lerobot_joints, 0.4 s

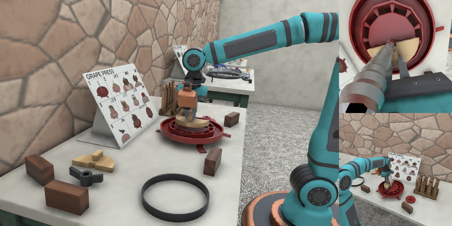R joints -1 -7 117 -3 71 -82, 562 2 109, -1 -4 -100, -99 10 0, 17. Base. Camera 465 961 418, 18 -94 -30, -98 -20 5
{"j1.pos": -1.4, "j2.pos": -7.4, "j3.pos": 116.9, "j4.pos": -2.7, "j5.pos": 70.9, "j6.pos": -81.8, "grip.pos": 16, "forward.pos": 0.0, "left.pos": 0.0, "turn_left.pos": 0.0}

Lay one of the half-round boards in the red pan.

{"j1.pos": -1.2, "j2.pos": -7.0, "j3.pos": 118.2, "j4.pos": -2.7, "j5.pos": 69.1, "j6.pos": -81.8, "grip.pos": 0, "forward.pos": 0.0, "left.pos": 0.0, "turn_left.pos": 0.0}
